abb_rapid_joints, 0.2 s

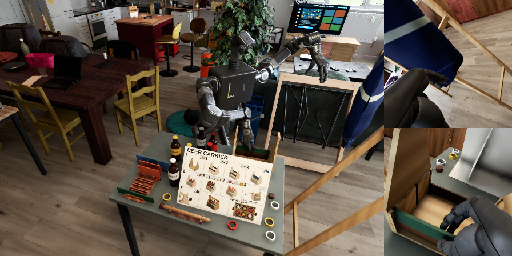R joints 90 24 -114 129 38 -95 158, 386 -57 81, 22 30 -93, 78 -62 -2, 13, tips 16 33 125, 23 61 125, 6 61 124, -10 42 57, -22 41 52. L joints 18 119 22 112 115 -79 31, 337 357 460, 0 0 -100, -100 0 0, 96, tips 15 12 123, 24 -105 124, 6 -106 125, -10 -40 66, -21 -39 60. Torso joints 311. Base. Camera 1175 -856 993, -73 35 -59, 42 91 1
T_ROB_R: MoveAbsJ [90.1,24.4,-113.6,129.4,37.9,-94.6,157.9], vmax, fine, tool0;
T_ROB_R: g_MoveTo 13.0;
T_ROB_R: Set_thumb [15.6,33.0,124.6];
T_ROB_R: Set_index [23.5,60.9,125.4];
T_ROB_R: Set_middle [6.3,61.0,124.4];
T_ROB_R: Set_ring [-9.8,41.7,57.4];
T_ROB_R: Set_little [-22.0,41.2,51.5];
T_ROB_L: MoveAbsJ [17.6,118.9,22.2,112.3,114.6,-78.9,30.7], vmax, fine, tool0;
T_ROB_L: g_MoveTo 96.0;
T_ROB_L: Set_thumb [15.1,12.3,123.0];
T_ROB_L: Set_index [23.9,-105.4,124.4];
T_ROB_L: Set_middle [6.1,-106.2,125.3];
T_ROB_L: Set_ring [-9.7,-40.4,66.4];
T_ROB_L: Set_little [-21.3,-38.8,60.0];
Set_torso [311.3];
Set_base [0.0,0.0,0.0];

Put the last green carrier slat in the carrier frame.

T_ROB_R: g_MoveTo 13.8;
T_ROB_R: Set_thumb [15.5,32.2,124.3];
T_ROB_R: Set_index [23.6,60.8,125.4];
T_ROB_R: Set_middle [6.3,60.2,125.4];
T_ROB_R: Set_ring [-9.8,40.7,64.4];
T_ROB_R: Set_little [-22.0,40.2,54.5];
T_ROB_L: Set_thumb [15.0,12.0,123.1];
T_ROB_L: Set_index [23.1,-105.7,124.2];
T_ROB_L: Set_ring [-9.6,-40.6,66.3];
T_ROB_L: Set_little [-21.4,-39.5,59.4];
